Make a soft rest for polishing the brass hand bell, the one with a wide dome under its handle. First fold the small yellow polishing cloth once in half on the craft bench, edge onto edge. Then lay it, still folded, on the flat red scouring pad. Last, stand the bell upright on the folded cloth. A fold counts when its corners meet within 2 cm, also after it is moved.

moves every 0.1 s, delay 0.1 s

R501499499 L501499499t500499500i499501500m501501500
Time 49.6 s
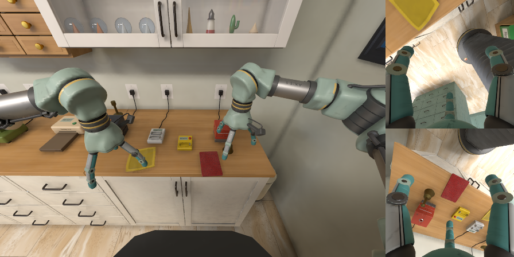C539 R539596345500600500400500500142t500418647i571541647m429541647e599541309 L442592316500600500600500500142t500582647i571459647m429459647e378542288

R507499497 L501502503500502500500t500491500i492505500m508505500
R516499495 L502507510500505500500t500488500i490506500m510506500
R531499491 L504514522500510501500t500489500i490506500m510506500
R547499487 L506522534499515501500t500492500i491505500m510505500
R560499484 L507528544499520502500t500494500i490505500m510505500
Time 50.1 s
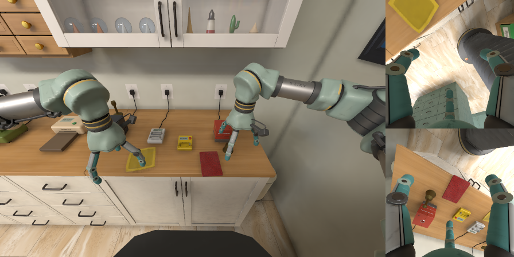C539 R542596344500600500400500500142t500418647i571541647m429541647e602541307 L442593319500600500600500496125t500571647i561465647m439465647e379542289

R568499481 L508532550499523502500t500495500i490505500m510505500
R571499480 L508534552500524502500t500495500i490505500m509506500
R572499479 L507535553500524502500t500493500i490506500m510506500
R569498480 L506535553500524502500t500492500i490506500m510506500
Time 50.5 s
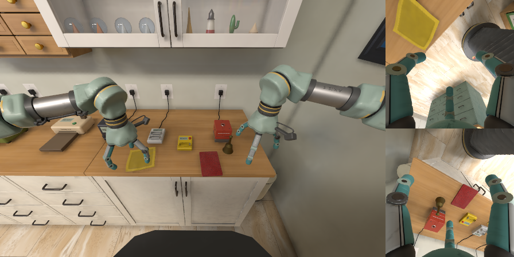C539 R561596339500600500400500500142t500418647i571541647m429541647e616541296 L444603333498600498597501474104t500564647i550471647m450471647e385545296

R566498481 L506535554500524502500t500491500i490506500m510506500
R556499484 L506535554500525501500t500492500i490506500m510506500
R543499487 L506536554500525501500t500492500i490506500m510506500
R528499491 L506535552500524501500t500492500i490506500m511506500
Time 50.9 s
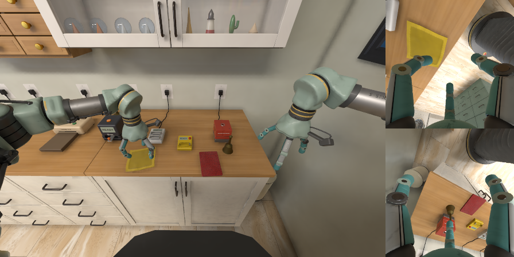C539 R581596334500600500400500500142t500418647i571541647m429541647e629542282 L446614350496600498587503451079t500553647i539477647m461478647e395549305

L506533549500523502500t500489500i489506500m511506500
L505527541500519502500t500488500i495503500m505503500
L503520532500515501500t500488500i495503500m505503500
L502513520500510501500t500487500i497502500
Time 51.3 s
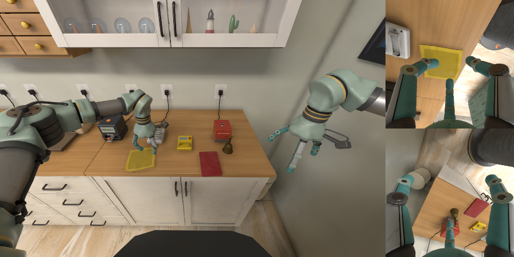C539 R588596332500600500400500500142t500418647i571541647m429541647e632543277 L447624365494600498573503431054t500542647i527484647m473484647e407553312

Lt500498499i495503499m505503499
Lt500495498i491506497m509505497
Lt500498499i498501499m502501499
L499499499t500492499i495503498m505503498
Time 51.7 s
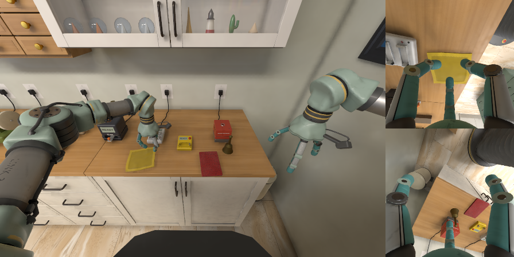C540 R588596332500600500400500500142t500418647i571541647m429541647e632543277 L448628370493600498566503425041t500533646i522487646m478487646e412555314

Lt500499501i504498501m496498501
Lt500500501i500500501m499500500
Lt500501501i504497502m495497502
Li503498501m497498501
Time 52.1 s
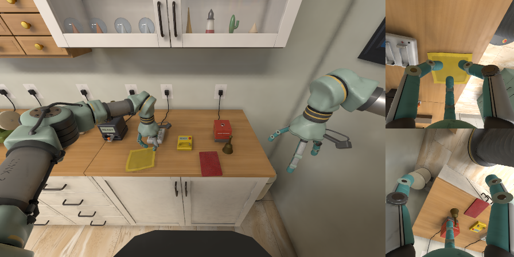C540 R588596332500600500400500500142t500418647i571541647m429541647e632543277 L448628371493600498566504425036t500529646i521488646m479488645e412555314

R498497498 L498498497t500499500
hold
hold
L499498498
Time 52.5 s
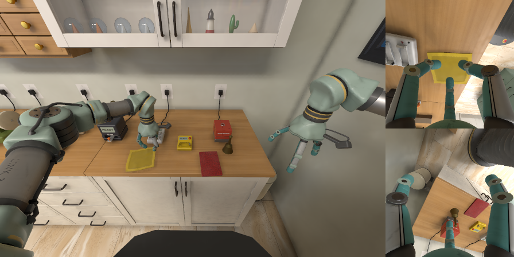C540 R588596332500600500400500500142t500418647i571541647m429541647e632543277 L448628370493600498566504425040t500528647i524486647m476486646e412555314

hold
hold
L500507498
L501516498500501499500
L503530498
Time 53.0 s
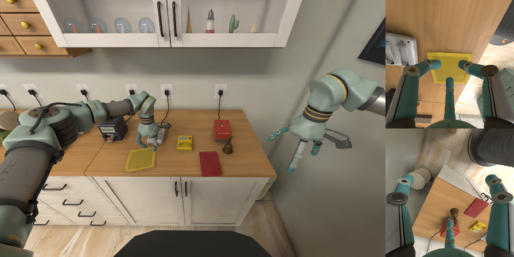C539 R588596332500600500400500500142t500418647i571541647m429541647e632543277 L448628370493600498566504425040t500528647i524486647m476486646e412555314

L504539498501502499500
L503540498
L502536498
L501528498
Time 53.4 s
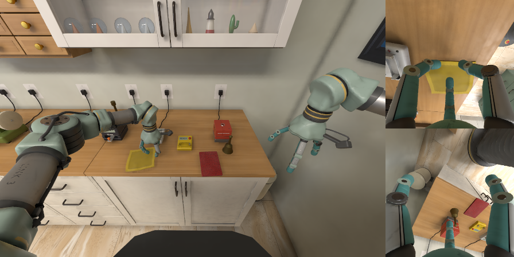C540 R588596332500600500400500500142t500418647i571541647m429541647e632543277 L449640370494600499565503424040t500528647i524486647m476486646e413562315

L500521499
L499513499
hold
hold
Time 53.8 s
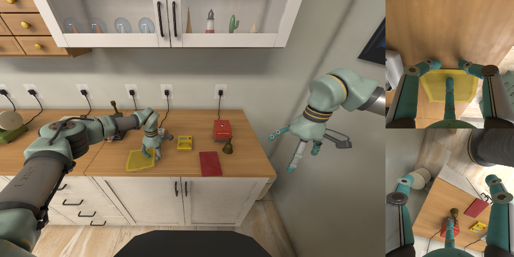C539 R588596332500600500400500500142t500418647i571541647m429541647e632543277 L449646370494600499565504424040t500528646i524486646m476486646e414567315

hold
hold
L497503498t500496500i496503500m504502500
L496502498
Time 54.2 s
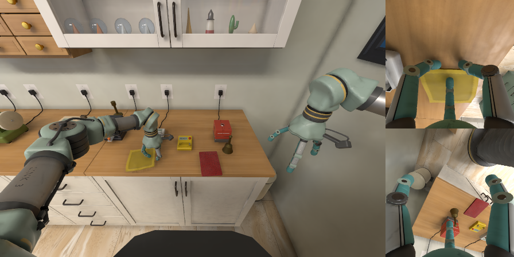C539 R588596332500600500400500500142t500418647i571541647m429541647e632543278 L449646371494600499565503424040t500528646i524486646m476486646e414567315

L494502497
L493502497t500496500i496502500m504502500
L492502497t500496500i496502500m504502500
L492502497
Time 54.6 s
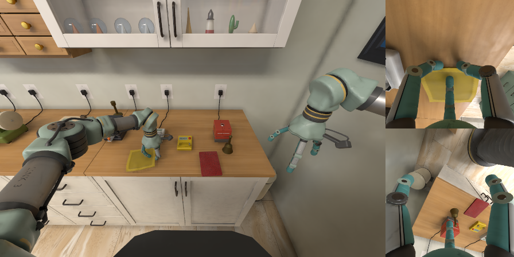C539 R588596332500600500400500500142t500418647i571541647m429541647e632543277 L448646370494600499565503424030t500523646i520489646m480488646e413567315

Lt500496500i496502500m503502500
Lt500496501m503502501
Li496502501
Lt500496501m503502501
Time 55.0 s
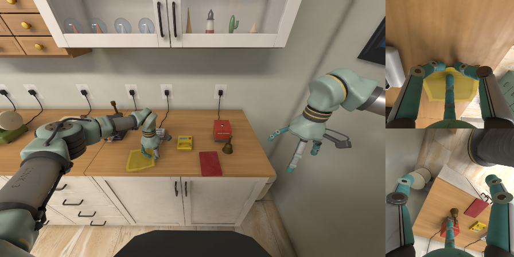C539 R588596332500600500400500500142t500418647i571541647m429541647e632543277 L447646370494600499565504424021t500519646i516491646m484491646e412567314

Lt500495500i496502500m504503500
L497502498t500494500i495503500m504503500
L493496498t500494500i495503500m505503500
L488488497500500499500t500495500i495503500
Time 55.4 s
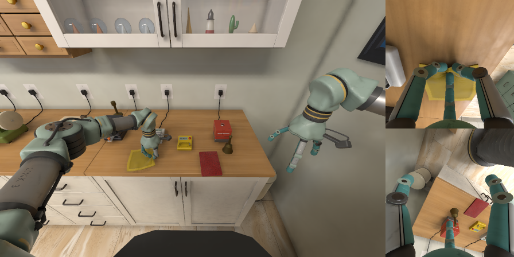C539 R588596332500600500400500500142t500418647i571541647m429541647e632543277 L447646370494600499565504424012t500513647i512493647m487493647e412567314

L483480496t500494499i494503499m504502500
L479474495500500498500t500494499i494503499m505503500
L474476493500500497500t500493499i494503499
L470482492500500496500t500495499i497502499m506504499
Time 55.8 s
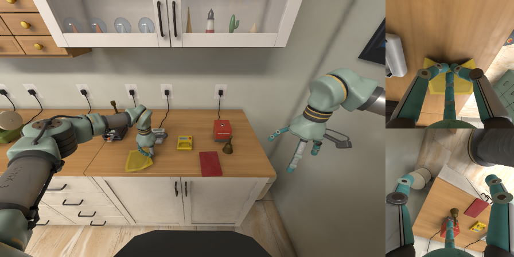C540 R588596332500600500400500500142t500418647i571541647m429541647e632543277 L443641369495600499565503424006t500510648i509495648m490494648e408564312

L468491492t500496498i495503498m505503498
L468497494501500497500t500491495i489507494m511507494
L471503494t500487493i484510490m516509490
L474506494500500498500t500485492i481511488m518511488e485511490
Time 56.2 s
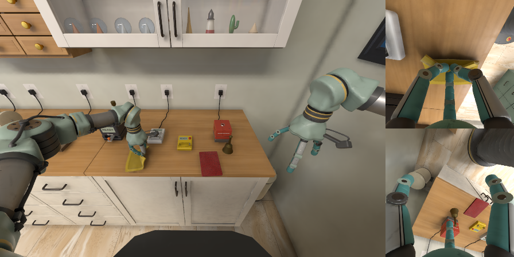C539 R588596332500600500400500500142t500418647i571541647m429541647e632543277 L434638367498600500565501424004t500509648i509495649m491494649e400561309

L477507494500500498500e488511492
L480506495t500485492
L486504496
L491502498
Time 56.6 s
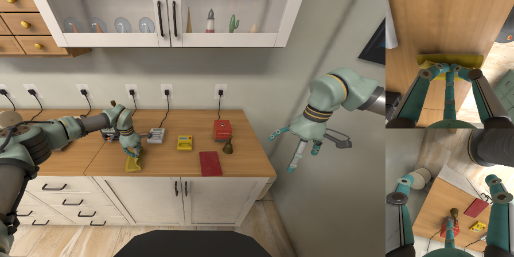C539 R588595332500600500400500500142t500418647i571541647m429541647e632543277 L427640366500600500565500424004t500509648i509495648m491495648e395563305

hold
hold
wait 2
L499498498t500489493i485509490m514508490
L498497498t500504498i500500496m500500496
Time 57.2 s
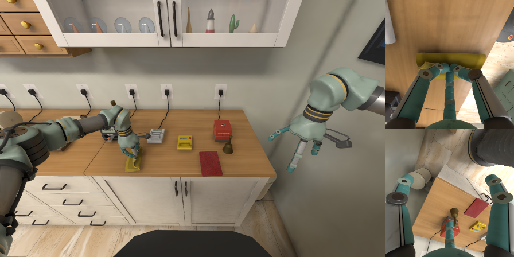C539 R588595332500600500400500500142t500418647i571541647m429541647e632543277 L425641366500600500565500424004t500509648i509495648m491495648e394564304

L496495498t500521499i517490498m484491498
L494493498t500524499i522487499m478487499
L493488497t500523500i523486500m478487501
L495483498t500512500i513492501m488493501
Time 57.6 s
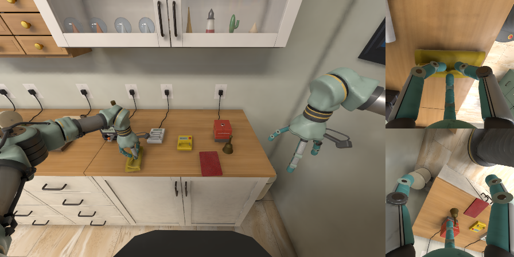C539 R588595332500600500400500500142t500418647i571541647m429541647e632543277 L424640366500600500565500424030t500525647i519489646m481489646e394563304

L502482499500500504500t500505500i505497500
L511483500499500507500t500501500
L517485501498500510500
L518487502498500510500
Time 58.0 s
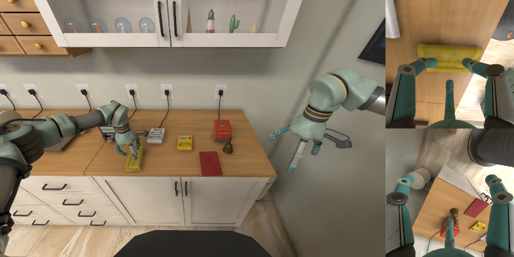C539 R588595332500600500400500500142t500418647i571541647m429541647e632543277 L424635366498600500565501424057t500536647i531482647m469482647e394560304

L513490501
hold
L502497499500500502500
hold
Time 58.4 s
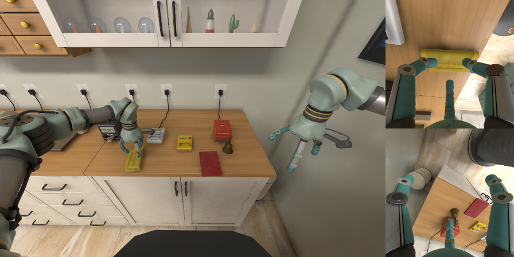C540 R588596332500600500400500500142t500418647i571541647m429541647e632543277 L428632366489599498565505424057t500536647i531482647m469482647e399557308

hold
hold
L494505498500501500500
L489512497500502500500
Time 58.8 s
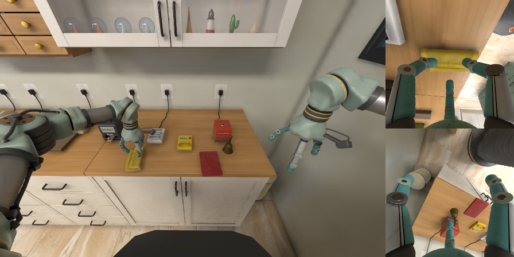C539 R588595332500600500400500500142t500418647i571541647m429541647e632543277 L429632366488599498565506424057t500536647i531482647m469482647e400557308

L485519496500503500500
L485522496500503500500
L489522497
L493519498
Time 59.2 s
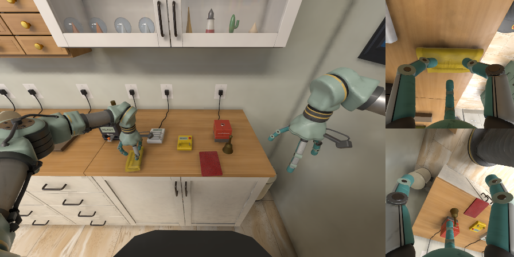C539 R588595332500600500400500500142t500418647i571541647m429541647e632543277 L425638366488599498562506422057t500536647i531482647m469482647e398559307

L493513498501499500500
L492507496500498500500
L489502496501497500500
L488500495500496500500
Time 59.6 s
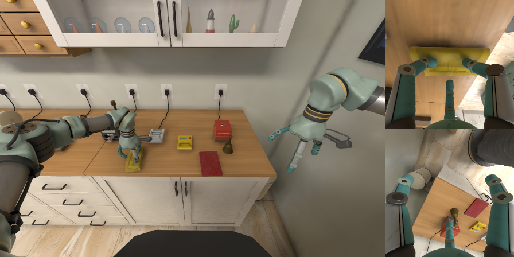C540 R588596332500600500400500500142t500418647i571541647m429541647e632543277 L422642365488599498563506423057t500536647i531482647m469482647e397563307

L487499495500496500500
L488499495500496500500
L491499496
hold
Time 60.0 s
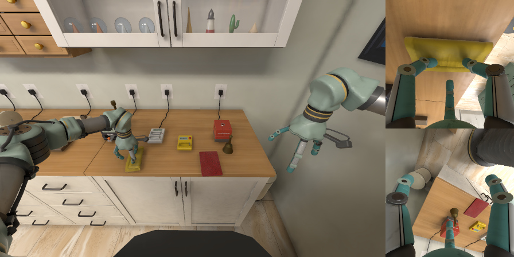C539 R588595332500600500400500500142t500418647i571541647m429541647e632543277 L419642364488599498566506425057t500536647i531482647m469482647e395563305

hold
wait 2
L499500499
L499502499500499500500
L496502498500498500500
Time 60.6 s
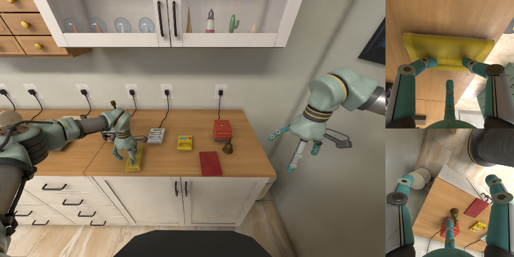C539 R588595332500600500400500500142t500418647i571541647m429541647e632543277 L418643364488599498567506426057t500536647i531482647m469482647e394563305

L494501496500497499500
L491500495500496499500
L489499494500496500500
L489499495500496500500
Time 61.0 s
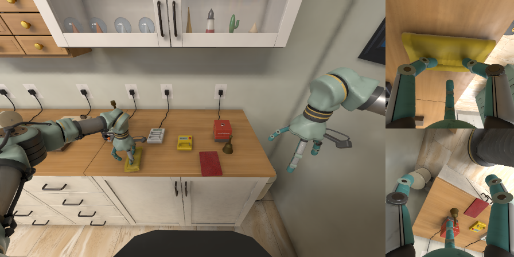C539 R588595332500600500400500500142t500418647i571541647m429541647e632543277 L416643363489599497569506428057t500536647i531482647m469482647e394563304

L489499495500496500500
L492499496
L495499497
hold
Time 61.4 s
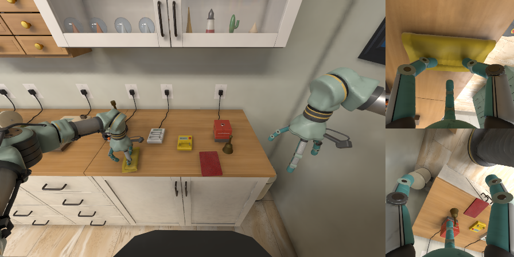C539 R588595332500600500400500500142t500418647i571541647m429541647e632543277 L413643362489599497572506431057t500536647i531482647m469482647e392563303

hold
hold
L500490499501495500500t500495500i496502500m505503500
L500483499501489499500
L500481499502483498500t500495500i496502500m505503500
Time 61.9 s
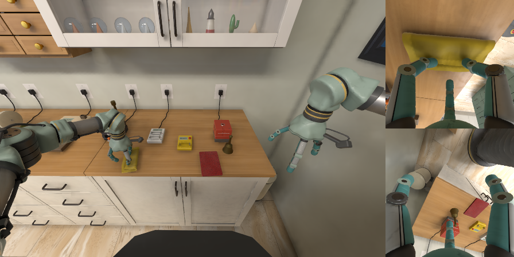C539 R588595332500600500400500500142t500418647i571541647m429541647e632543277 L413642362489599497573506432053t500534647i530483647m471483647e391563302

L500486499502478497500t500495500i496502500m504502500
L501492499502475497500t500498499i498501499m503501499
L501497499502474497500t500494498i492504498m508505497
L501499500502474497500t500499500i498501500m503501499
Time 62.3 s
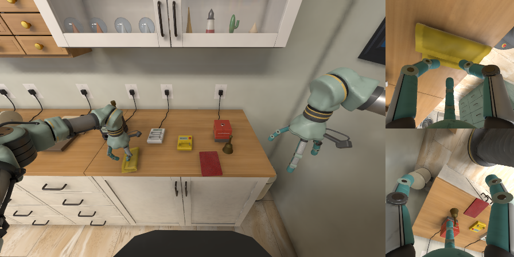C539 R588595332500600500400500500142t500418647i571541647m429541647e632543277 L413639362492600497587505450043t500529646i526485646m475486646e390561301

L501499500502474496500t500495499i494504498m506504498
L501500500502473496500t500501501i501500501m497498501
L502499499502473496500
L501500499502473497500m496498502
